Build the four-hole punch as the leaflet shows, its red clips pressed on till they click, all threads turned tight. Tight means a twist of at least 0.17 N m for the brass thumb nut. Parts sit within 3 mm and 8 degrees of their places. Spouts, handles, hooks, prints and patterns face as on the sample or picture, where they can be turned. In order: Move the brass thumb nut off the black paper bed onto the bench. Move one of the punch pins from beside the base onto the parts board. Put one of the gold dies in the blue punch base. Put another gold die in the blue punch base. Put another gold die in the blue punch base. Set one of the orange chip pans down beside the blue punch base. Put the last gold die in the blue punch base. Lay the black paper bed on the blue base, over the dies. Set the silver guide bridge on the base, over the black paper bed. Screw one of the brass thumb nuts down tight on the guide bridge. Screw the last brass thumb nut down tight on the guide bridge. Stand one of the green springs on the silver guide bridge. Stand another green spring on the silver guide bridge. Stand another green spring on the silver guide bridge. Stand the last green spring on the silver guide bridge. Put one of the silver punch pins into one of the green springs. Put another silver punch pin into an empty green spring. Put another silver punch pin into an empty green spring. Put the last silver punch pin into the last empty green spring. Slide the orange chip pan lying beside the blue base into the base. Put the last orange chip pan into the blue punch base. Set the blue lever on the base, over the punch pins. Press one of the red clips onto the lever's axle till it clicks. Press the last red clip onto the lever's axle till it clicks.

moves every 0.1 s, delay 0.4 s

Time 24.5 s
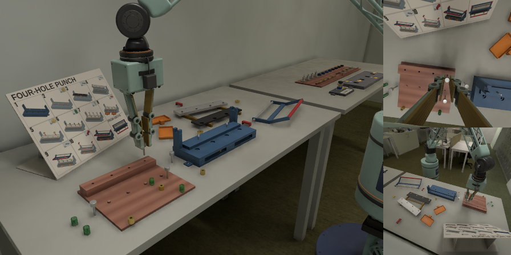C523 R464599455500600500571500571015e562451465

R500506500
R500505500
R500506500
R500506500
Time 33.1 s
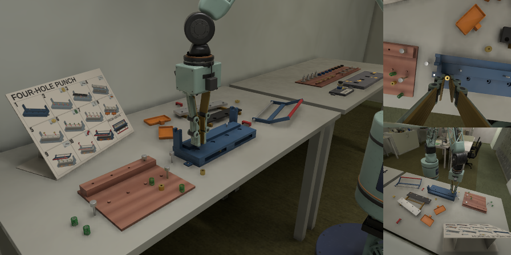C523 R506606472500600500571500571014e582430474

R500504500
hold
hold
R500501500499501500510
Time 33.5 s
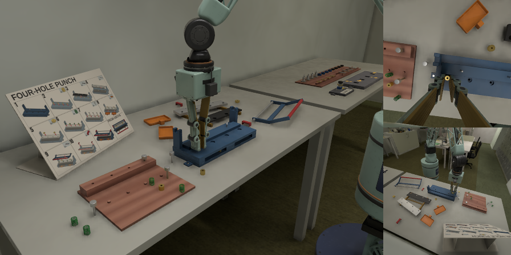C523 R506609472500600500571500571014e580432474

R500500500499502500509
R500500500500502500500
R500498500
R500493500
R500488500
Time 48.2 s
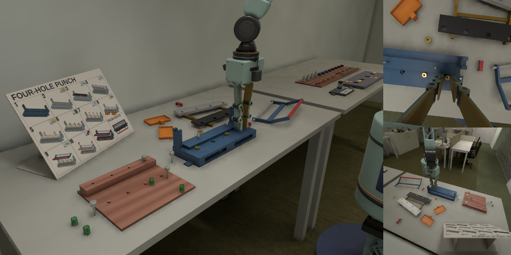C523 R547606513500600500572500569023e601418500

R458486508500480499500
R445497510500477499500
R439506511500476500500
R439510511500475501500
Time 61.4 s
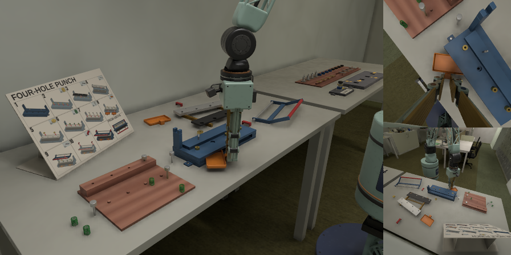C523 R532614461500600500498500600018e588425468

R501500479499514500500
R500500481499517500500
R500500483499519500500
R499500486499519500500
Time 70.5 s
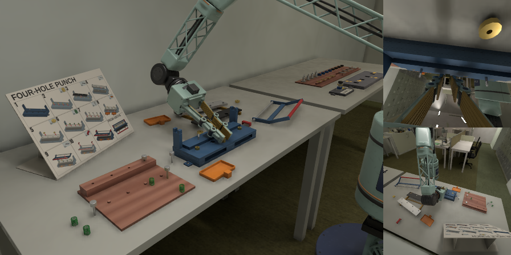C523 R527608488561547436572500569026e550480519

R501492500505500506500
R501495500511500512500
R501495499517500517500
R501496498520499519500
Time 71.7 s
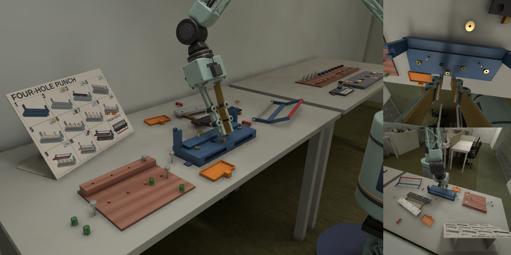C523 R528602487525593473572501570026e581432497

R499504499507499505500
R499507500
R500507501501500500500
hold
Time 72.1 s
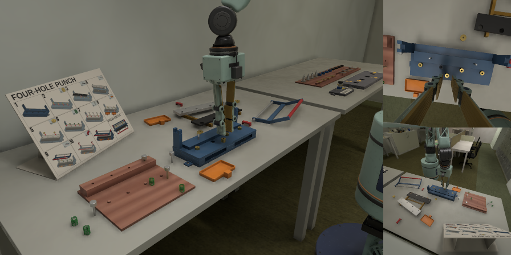C523 R529601486501600497571501571029e595420484

R500500500
hold
R500501500
R501505499500501500500
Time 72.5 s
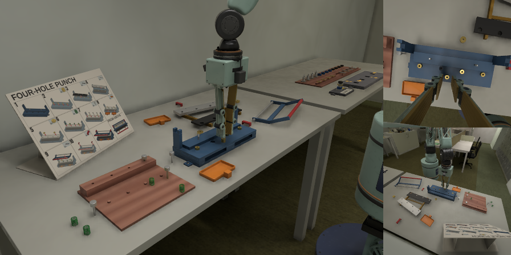C523 R529603486500600500571500571029e594420482

R502509498500503500500
R501511498
R500510499499501500482
R500507500499498500500
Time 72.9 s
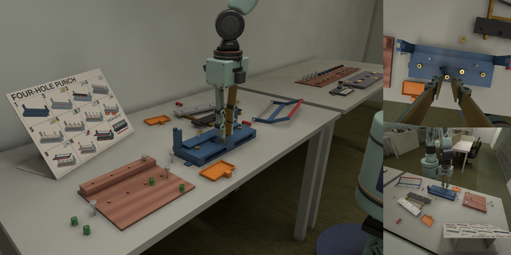C523 R529603486500600500571500571029e594421482

R500503500500497500500
hold
R500500500
hold
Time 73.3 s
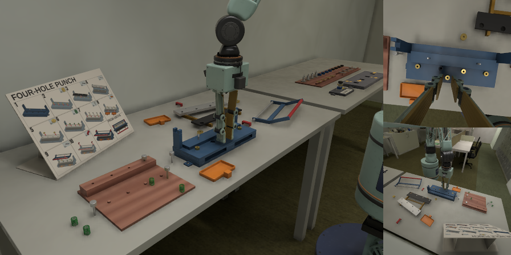C523 R529608485500600500572500570017e591423482

hold
hold
hold
R500495500
R500491500
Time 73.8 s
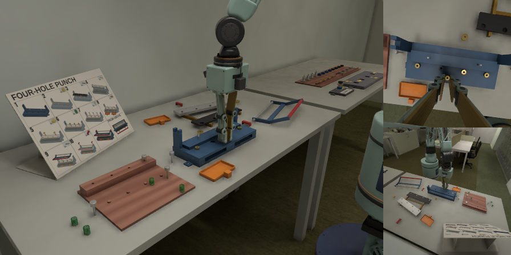C523 R529608485500600500571500571014e591423482

R499488500
R495489500
R486488500
R477490500
R478496500
R485502500
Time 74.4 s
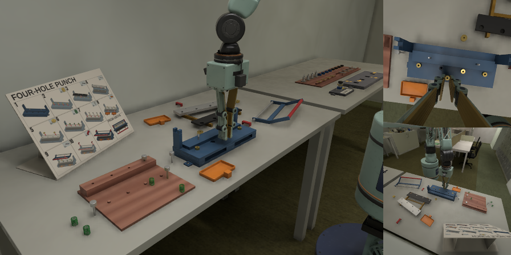C523 R529604485500600500571500571014e594421482

R493506500
R497508500
R500506500
hold
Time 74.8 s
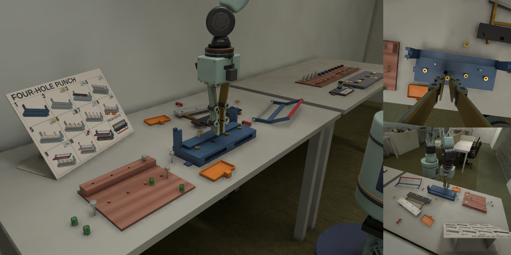C523 R521601485501600500571499571014e591423482

hold
hold
R500503500
R500506500
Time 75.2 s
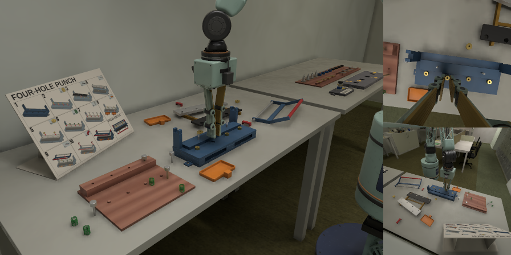C523 R520604485500600500571500571014e589424482

R500508500
R500508500
R500508500
R500507500
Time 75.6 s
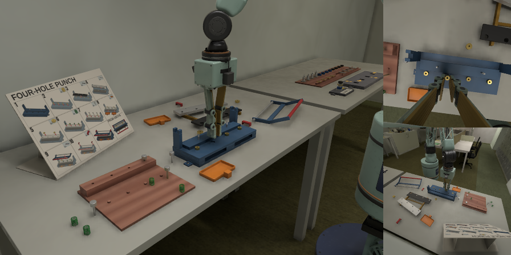C523 R520604485500600500571500571014e589425482

R501506499
R500505500
R500503500
hold
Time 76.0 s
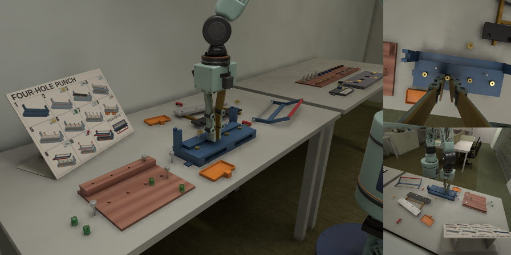C523 R520608485500600500571500571014e586426482

hold
R500500500
hold
hold
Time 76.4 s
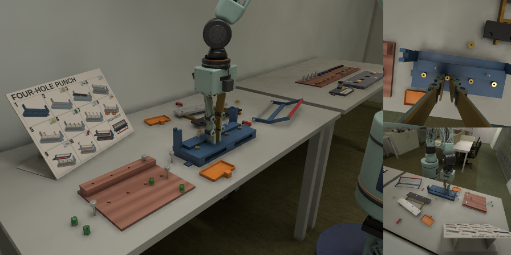C523 R520609485500600500571500571014e586427482

hold
R500500500500501500510
R500501500500503500509
R500500500
R500498500
R500493500
R500489500
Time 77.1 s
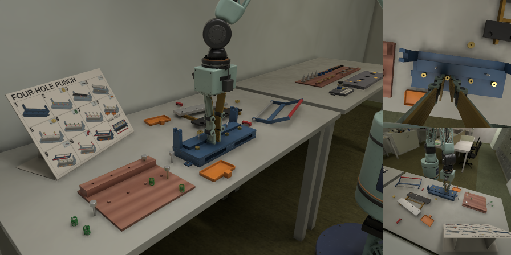C523 R520609485500600500572500569022e586427482

R500485501500503500500
R500483504500508500540
R498479515500515500540
R496477528500521500540
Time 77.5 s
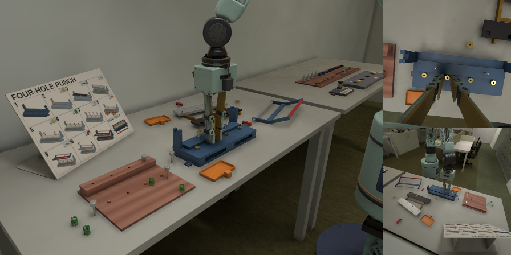C523 R520606485500600500572500569023e588425482

R495484537500523500540
R495492539500522500500
R496499532500517499500
R497501524501513500500
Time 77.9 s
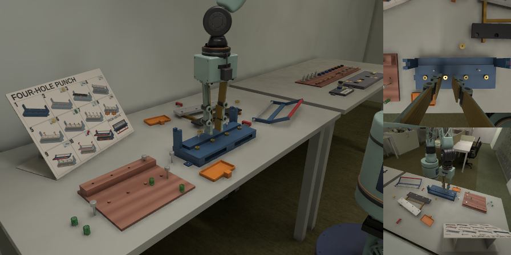C523 R519598492500600500585500553048e593421485

R497503525501514500500
R499503533501518500500
R500505547501524500500
R503506556501529500500
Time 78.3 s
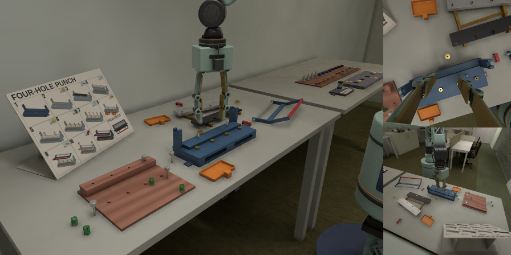C523 R517596505500600499596500528074e593422493

R507506559501532500500
R511505556501531500500
R512504544502525500500
R510504533502518500500
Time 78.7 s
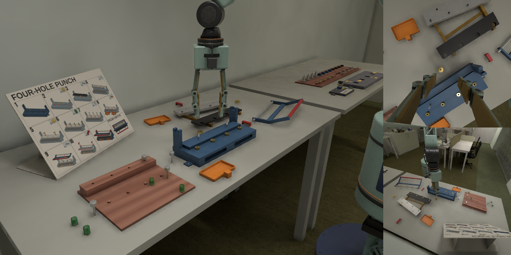C523 R518598524500600499600500494074e592424504

R509503524502514500500
R509503523502513500500
R512505529501516500500
R514507535501520499500
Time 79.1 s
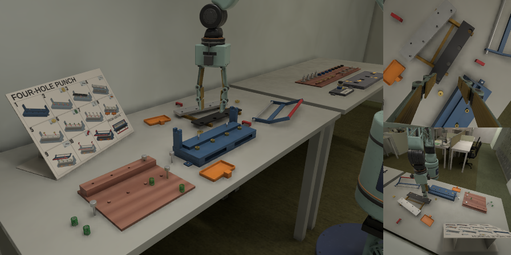C523 R522600543500600498591499458074e594426516

R513509532501519499500
R508511521501514500500
R504510510501507500500
R501509503
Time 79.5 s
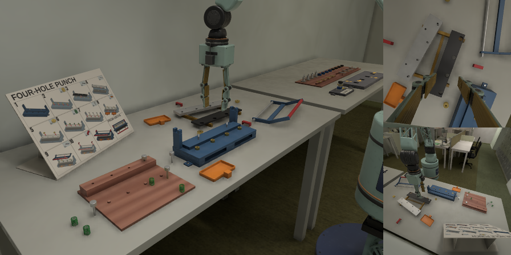C523 R527602555500600499578499437074e596427523

R500506499
R500502499501500500500
R500500500
hold
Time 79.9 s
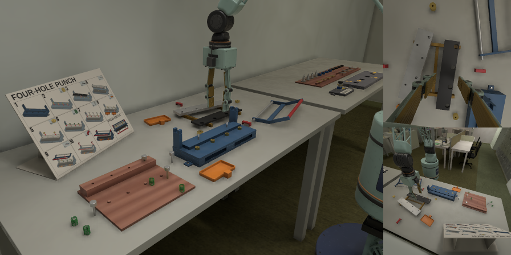C523 R529606561500600499569499427074e595430527

hold
hold
R500503500
R500506500
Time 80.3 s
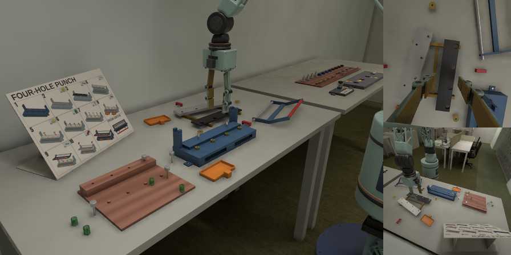C523 R529607561500600500569500427074e595430527

R500511500
R500513500
R500512500
R501508500
R500504500
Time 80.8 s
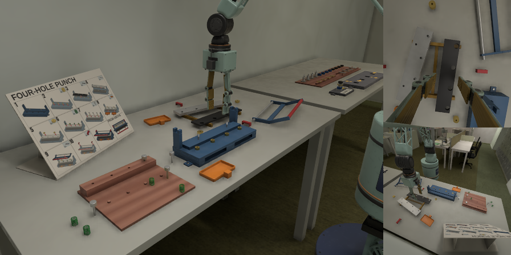C523 R529609561500600500569500427074e593431528

hold
R500500500
R500500500500500500475
hold
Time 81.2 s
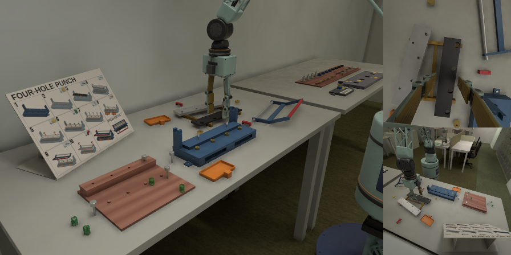C523 R530613561500600499569500427074e591433529

R500500500
hold
hold
hold
hold
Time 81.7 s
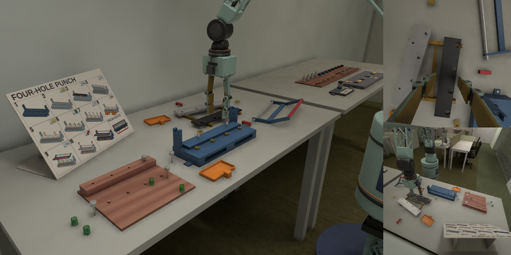C523 R529613561500600499569500427062e591433529

hold
R500495500
R500489501
R500487500501496500500
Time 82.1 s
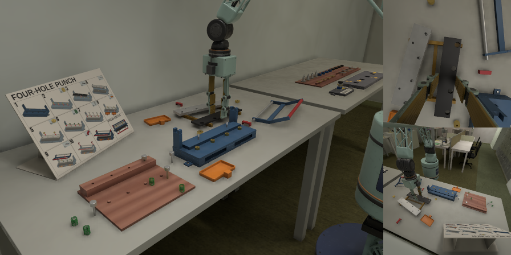C523 R529613561500600499569500427055e591433529

R500486500501491500500
R499481497501482500500
R499474494501475501500
R497473488501469501500
R495473483501466500500
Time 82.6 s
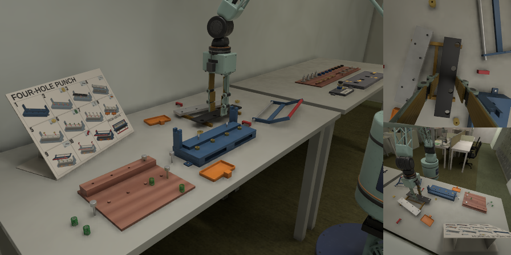C523 R529609561500600500572500430055e594431527

R492478476501465500500
R492484473502466500500
R493492475501472500500
R494496480501479500500
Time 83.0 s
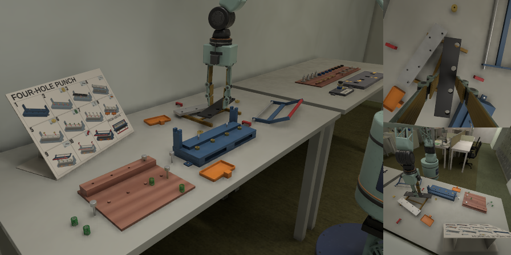C523 R529599558498600502593503463055e599424521

R496498485500484500500
R497498486500485500500
R496499482500480500500
R495499475501474500500
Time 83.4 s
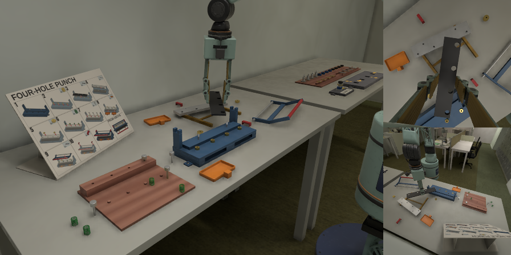C523 R525593547497600504600502508055e600421513

R496498469502469500500
R497498466502466500500
R498498465502465499500
R500498465502464499500
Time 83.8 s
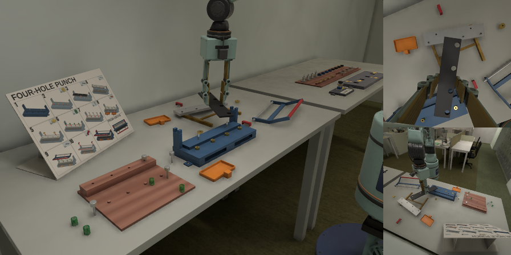C523 R524593540496600504593502536055e600420509

R502497465502464499500
R504498466502465499500
R505499470502469499500
R505499475502474499500
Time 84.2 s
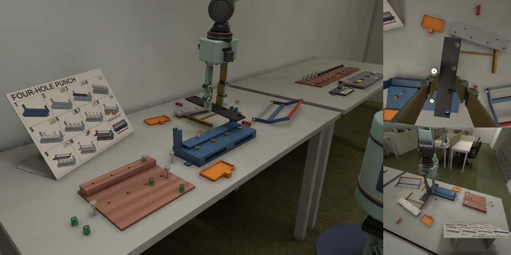C523 R522593526495600506564499577055e601418500

R505499481501481499500
R504498486500485499500
R504499485501484498500
R505500481502480498500
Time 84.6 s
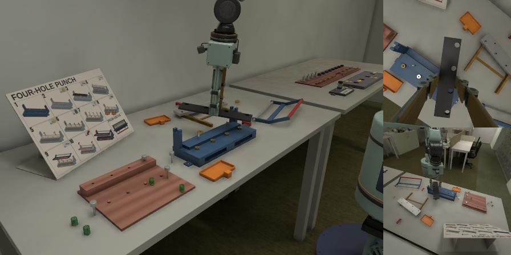C523 R524592512492599508519494598055e603415492

R506502474503473498500
R507504470503467498500
R508509470503467498500
R507513475503469498500
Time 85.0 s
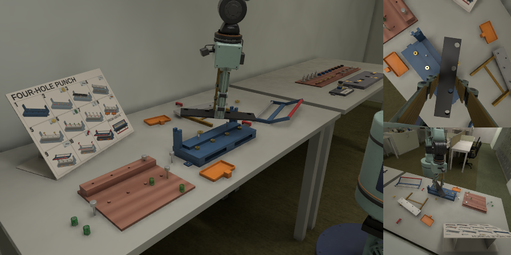C523 R526592505492599508493491599055e604414488

R504514484502476498500
R502513493501484499500
R501511498500492499500
R500508499
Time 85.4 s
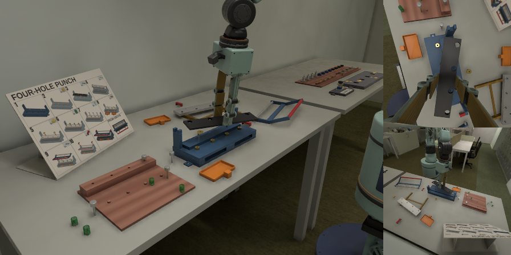C523 R528595493491599510449486585055e603414480

R500505500
hold
hold
hold
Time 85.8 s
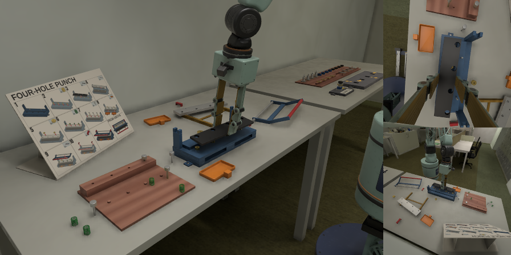C523 R529600490490599510432486572055e600417479

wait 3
R501504500501498501500
R501509500501497501500
R500511500
R500509501500499500500
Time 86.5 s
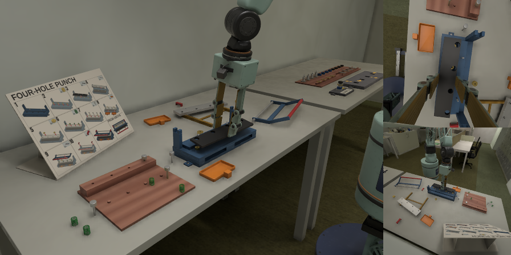C523 R529601490490599510432486572055e599417479

R500507500
R500506500
hold
R500501500
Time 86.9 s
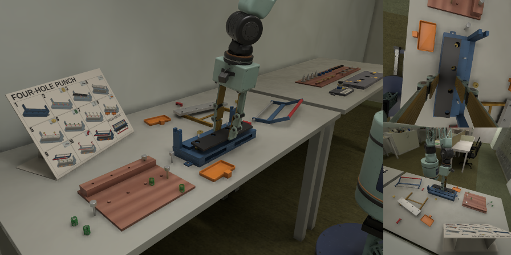C523 R529605490489599511430485570055e596419479

hold
hold
R500499501
R499500502500500500510
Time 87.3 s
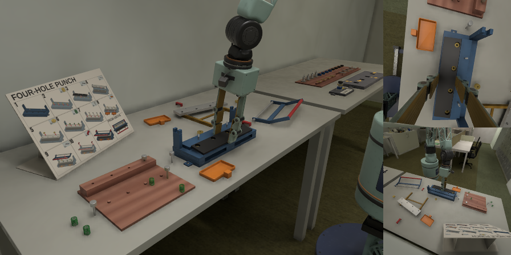C523 R529607490489599511430485570055e595420479

R499500501500500500507
hold
hold
R500499500
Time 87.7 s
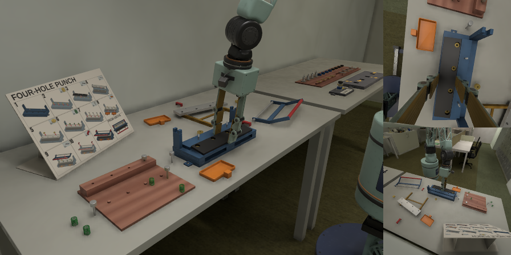C523 R529607490489599511430485570055e595420480

R500494500
R500489500
R500484501
R499482506499501500512
